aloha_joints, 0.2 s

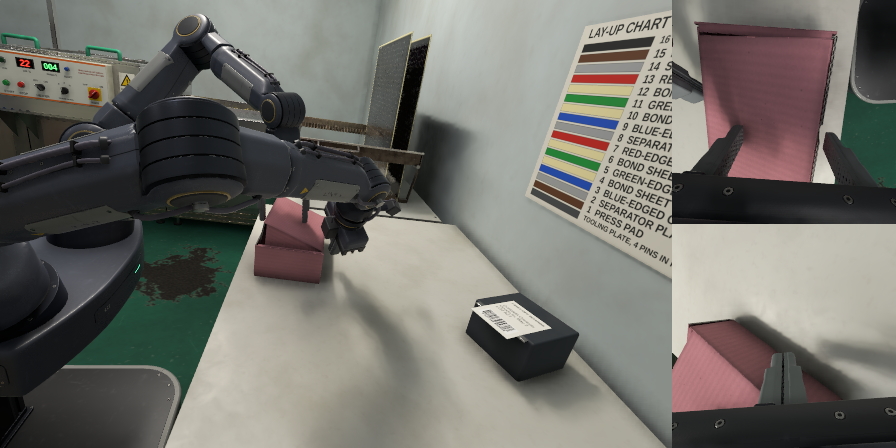R joints 4 64 41 63 -26 60 11, 589 48 51, -4 55 -83, 30 -79 -53, 0. L joints 6 35 37 97 -45 66 -51, 474 96 100, 9 -1 -100, -98 17 -9, 83. Torso joints 345. Base. Camera 446 -640 392, 18 91 -37, 98 -14 14
[0.101, 0.614, 0.646, 1.692, -0.780, 1.159, -0.883, 0.75, 0.078, 1.125, 0.711, 1.103, -0.460, 1.049, 0.189, 0.00, 0.345, 0.000, 0.000, 0.000]

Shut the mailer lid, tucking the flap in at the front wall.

[0.097, 0.652, 0.643, 1.641, -0.737, 1.237, -0.917, 0.75, 0.078, 1.125, 0.711, 1.103, -0.460, 1.049, 0.189, 0.05, 0.344, 0.000, 0.000, 0.000]
